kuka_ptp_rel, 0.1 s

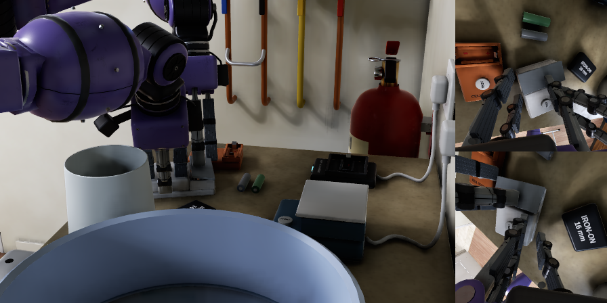R joints 120 49 -81 99 -69 67 -138, 524 109 47, -21 36 -91, 45 -79 -42, 22. L joints 107 95 -74 123 99 -64 83, 537 203 54, 15 -25 -96, 49 -82 29, 50. Torso joints 335. Camera 983 -665 458, -38 84 -38, 92 40 -2

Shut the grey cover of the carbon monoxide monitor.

R: PTP_REL {A1 0.00, A2 -0.05, A3 -0.01, A4 -0.10, A5 0.02, A6 0.03, A7 -0.04}
R: GRIP(21.6)
L: PTP_REL {A1 -0.36, A2 -0.15, A3 -0.46, A4 -0.13, A5 -0.46, A6 0.62, A7 -0.10}
